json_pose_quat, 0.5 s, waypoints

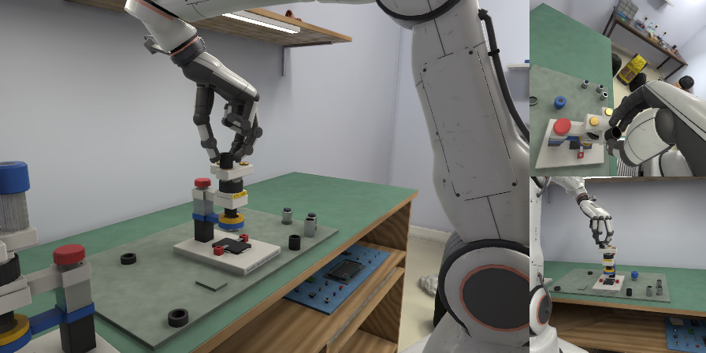R 547 97 248, 2 1 -100, -9 -100 -1, 23, tips 20 45 176, 34 90 178, 9 90 178, -15 61 80, -31 59 72. Base. Camera -117 462 359, 80 -56 -21, -57 -82 1
{"arm": {"position": [0.547, 0.097, 0.248], "rotation": [0.005, -0.999, 0.047, -0.012], "gripper": 0.023, "thumb": [0.020, 0.045, 0.176], "index": [0.034, 0.090, 0.178], "middle": [0.009, 0.090, 0.178], "ring": [-0.015, 0.061, 0.080], "little": [-0.031, 0.059, 0.072]}, "base": [0.000, 0.000, 0.000]}

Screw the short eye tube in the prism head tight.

{"arm": {"position": [0.544, 0.093, 0.248], "rotation": [0.000, -0.933, -0.360, -0.011], "gripper": 0.029, "thumb": [0.021, 0.041, 0.176], "index": [0.034, 0.092, 0.178], "middle": [0.009, 0.092, 0.178], "ring": [-0.014, 0.060, 0.085], "little": [-0.031, 0.057, 0.079]}}
